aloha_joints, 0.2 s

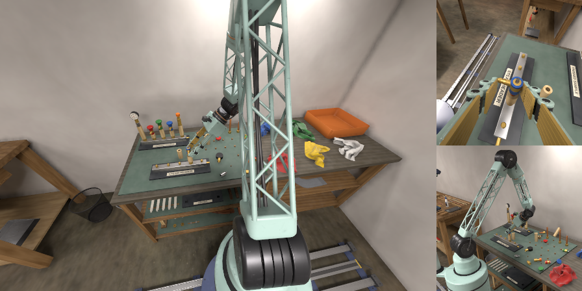R joints 41 35 126 59 52 -158, 586 -183 186, 31 63 -71, 90 -43 1, 53. Torso joints 149. Base. Head -45 41. Camera 39 150 766, 53 -53 -66, -71 -70 0
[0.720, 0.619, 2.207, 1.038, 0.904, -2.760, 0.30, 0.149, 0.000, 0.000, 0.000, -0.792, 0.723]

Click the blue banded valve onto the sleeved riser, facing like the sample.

[0.720, 0.632, 2.209, 1.048, 0.895, -2.776, 0.25, 0.149, 0.000, 0.000, 0.000, -0.791, 0.723]
